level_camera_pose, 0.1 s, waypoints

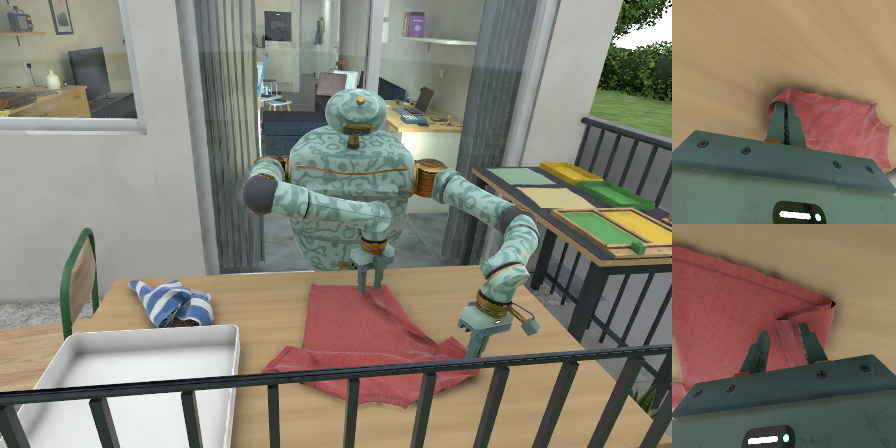R 118 638 944, 0 100 0, 86 0 51, 42. L 324 635 686, -14 99 -8, -87 -16 -46, 3. Base. Camera 1461, 2 43 90, 100 -4 0
R529659486500600500586500551042 L581659421486599492413484454003 B500500500

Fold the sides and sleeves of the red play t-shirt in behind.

R530665485500600500586500551042 L581659422486599492412484455005 B500499500
